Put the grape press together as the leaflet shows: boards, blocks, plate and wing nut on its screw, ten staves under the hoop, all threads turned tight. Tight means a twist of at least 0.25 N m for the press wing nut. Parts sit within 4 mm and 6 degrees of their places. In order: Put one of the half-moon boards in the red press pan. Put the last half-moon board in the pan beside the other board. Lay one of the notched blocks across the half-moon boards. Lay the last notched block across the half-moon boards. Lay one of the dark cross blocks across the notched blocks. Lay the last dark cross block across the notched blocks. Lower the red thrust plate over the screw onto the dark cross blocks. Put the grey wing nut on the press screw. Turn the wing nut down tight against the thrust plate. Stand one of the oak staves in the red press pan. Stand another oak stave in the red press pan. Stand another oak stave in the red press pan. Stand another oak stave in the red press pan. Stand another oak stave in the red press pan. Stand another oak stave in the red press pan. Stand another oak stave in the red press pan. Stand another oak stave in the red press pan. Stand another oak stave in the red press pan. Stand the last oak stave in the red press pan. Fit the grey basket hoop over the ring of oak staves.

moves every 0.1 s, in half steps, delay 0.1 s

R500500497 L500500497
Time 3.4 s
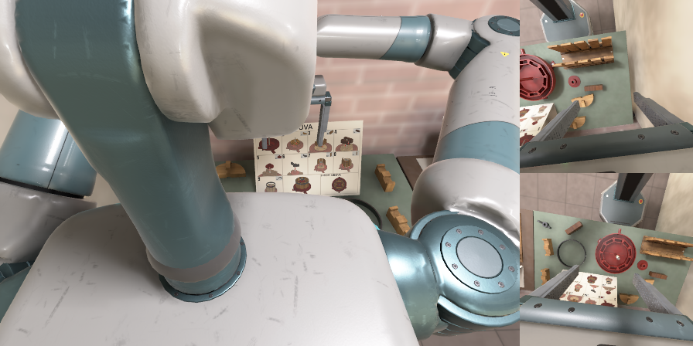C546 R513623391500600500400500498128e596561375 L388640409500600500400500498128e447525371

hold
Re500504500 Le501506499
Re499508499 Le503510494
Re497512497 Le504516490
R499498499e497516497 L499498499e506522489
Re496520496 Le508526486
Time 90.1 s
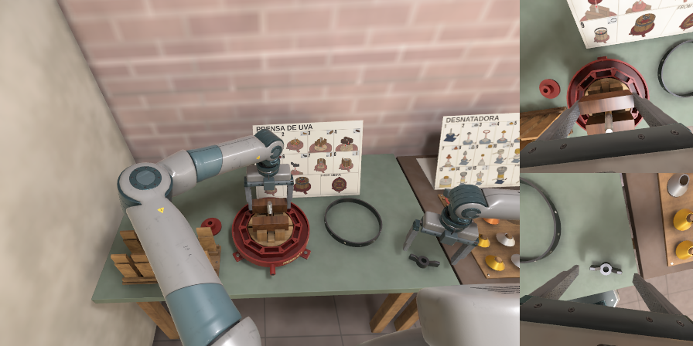C546 R622719364500600500593500463128e701640336 L497697400500600500600500501115e434612345

L499488496
L499478496
hold
L500486497
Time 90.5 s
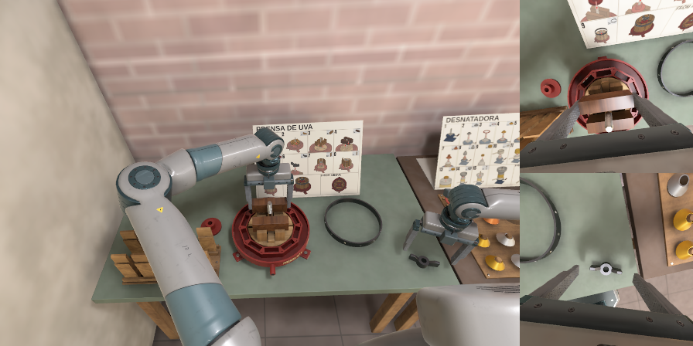C546 R622719364500600500593500463128e701640336 L497695399499600500600501501115e434612345

hold
L500498500
hold
hold
L499502499
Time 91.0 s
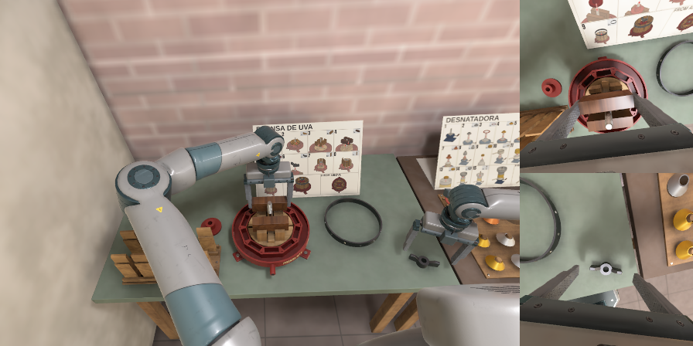C546 R622719364500600500593500463128e701640336 L497694400500600500600500501115e434611345

L499504499
L499508499
L499510499
L499514499
L500516497
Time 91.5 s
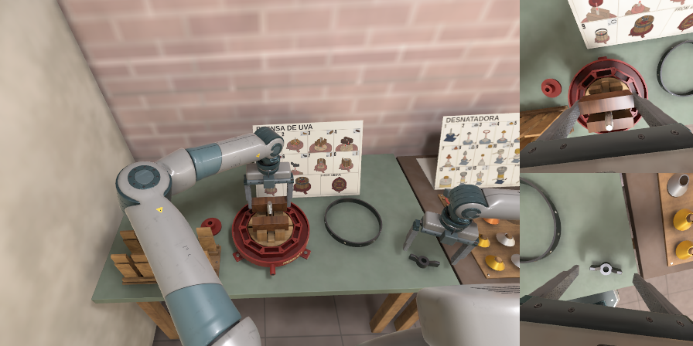C546 R622719364500600500593500463128e701640336 L497695400500600500600500501115e434611345

L500516497
L500516497
L500514497
L499500499
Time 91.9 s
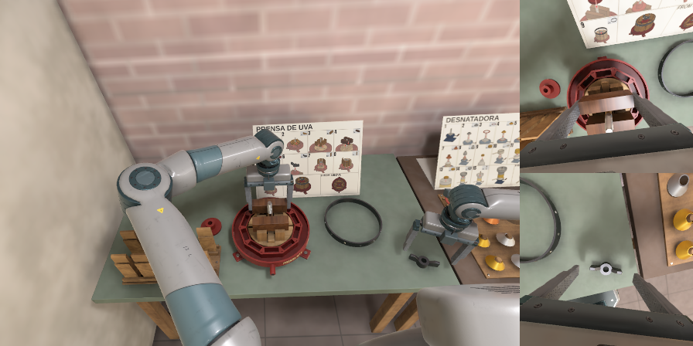C546 R622719364500600500593500463128e701640336 L497697400500600500600500501115e434613345

hold
hold
hold
hold
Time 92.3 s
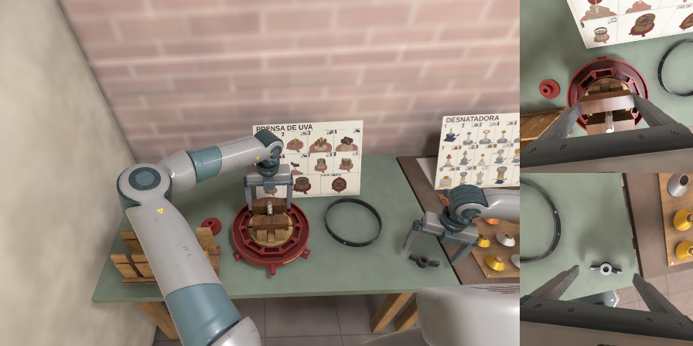C546 R622719364500600500593500463128e701640336 L497697400500600500600500501115e434613345

L500500497
L500496497
L500484497
L500478497
L500480497
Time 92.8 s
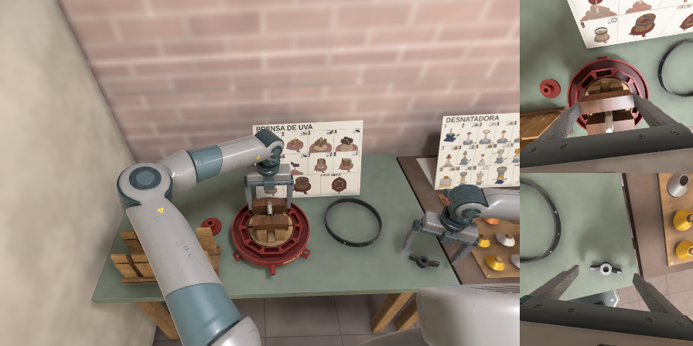C546 R622719364500600500593500463128e701640336 L497696400499600500600501501115e434612345

hold
hold
hold
L499500499
L499502499500502500500
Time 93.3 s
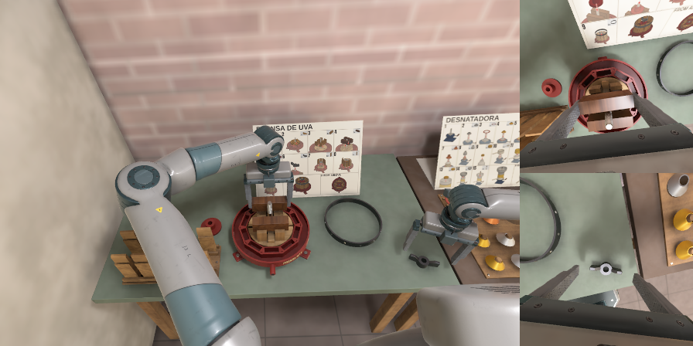C546 R622719364500600500593500463128e701640336 L497694400500600500600500501115e434611345

L499506499
L499510499
L500512497
L500514497
L500516497
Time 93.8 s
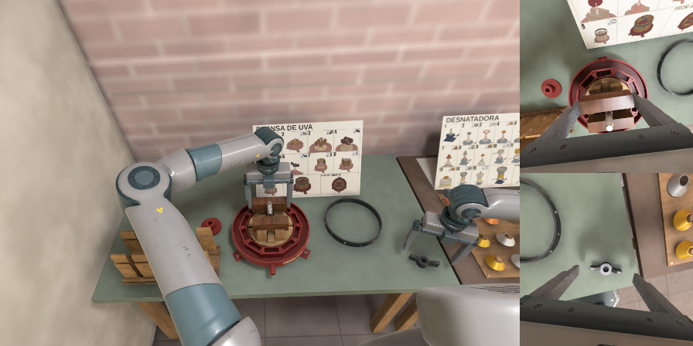C546 R622719364500600500593500463128e701640336 L497695400499600500600501501115e434612345

L500516497
L500516497
L500500497
hold
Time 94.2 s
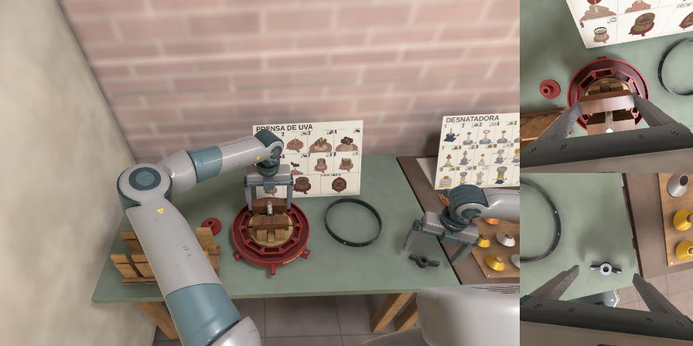C546 R622719364500600500593500463128e701640336 L497697400500600500600500500115e434613345

hold
hold
hold
L499500499
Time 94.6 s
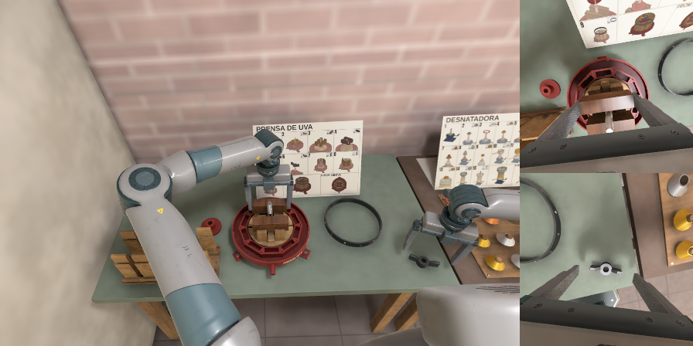C546 R622719364500600500593500463128e701640336 L497697400500600500600500501115e434613345

hold
L499492499
L499480499
L499478499
L500484497
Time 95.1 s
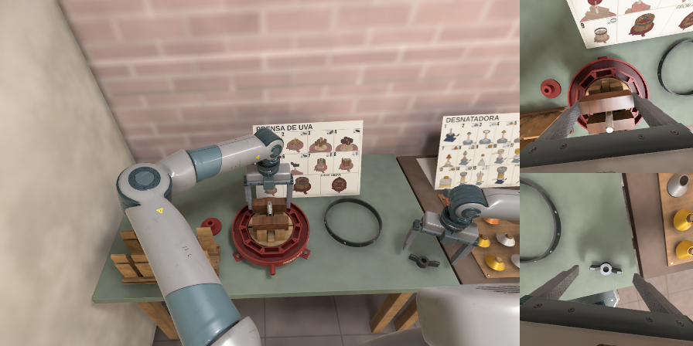C546 R622719364500600500593500463128e701640336 L497695400500600500600500501115e434613345

hold
hold
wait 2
L500504497
L501510496
